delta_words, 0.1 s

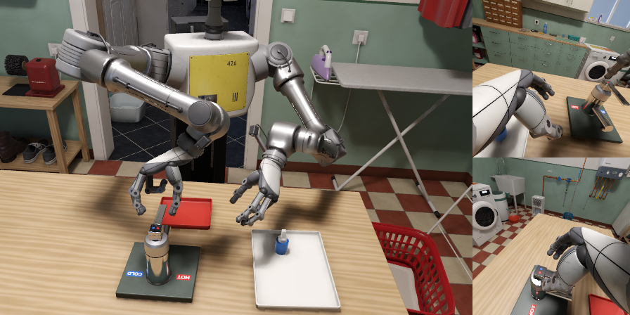R -147 560 677, -2 89 -45, -100 0 5, 52, tips 13 17 134, 25 85 136, 6 85 135, -11 44 71. L 39 620 765, -67 71 -21, -30 0 95, 67, tips 12 -9 134, 26 -92 136, 7 -92 135, -11 -43 72. Base. Camera 773, 3 52 85, 100 -6 0

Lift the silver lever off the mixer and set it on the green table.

R left 1 down 13 near 6 close 10t501505500i500494500m500495500r500500500 L open 1t500500500i500500500m500500500r500500500 B500500500
